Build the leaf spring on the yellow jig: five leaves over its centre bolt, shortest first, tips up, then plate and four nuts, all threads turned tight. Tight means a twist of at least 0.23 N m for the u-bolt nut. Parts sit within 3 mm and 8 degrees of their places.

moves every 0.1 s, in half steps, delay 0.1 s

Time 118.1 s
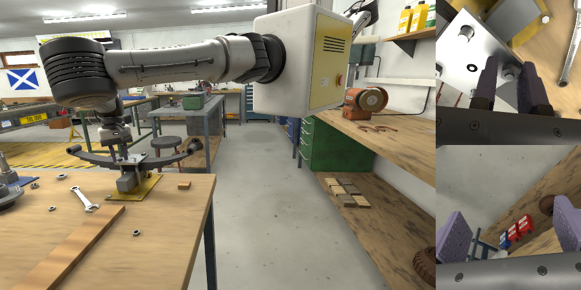C517 R593514554501600500573500569094e664440527 L410566423501600500414501450025e436497349

L500500500502414502500
L500500500500392502500
L500500500500386500500
L500498500500386498500
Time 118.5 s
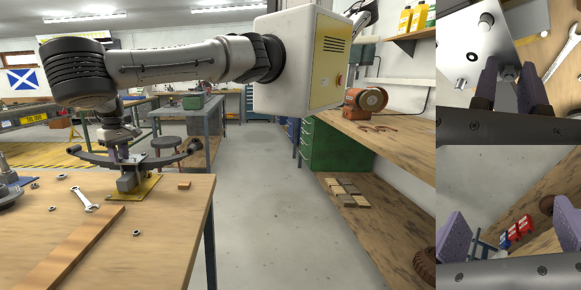C517 R593514554501600500573500569094e664440527 L410566423500600500448500415025e437497348

L500500500500386500500
L500500500500386500500
L500500500500386500500e496494504
L500500500500386500500
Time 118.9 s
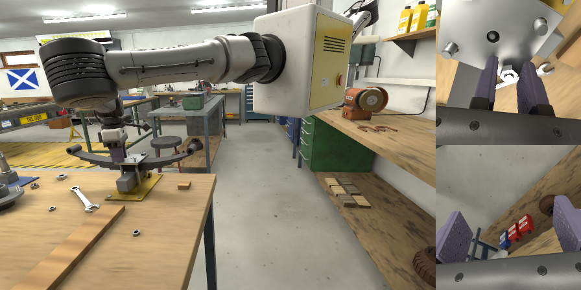C517 R593514554501600500573500569094e664440527 L410566423500600500525500403025e437498348

L498498500500386500500
L502500498500386498500
L502500500500384498500
L500500500500386500500
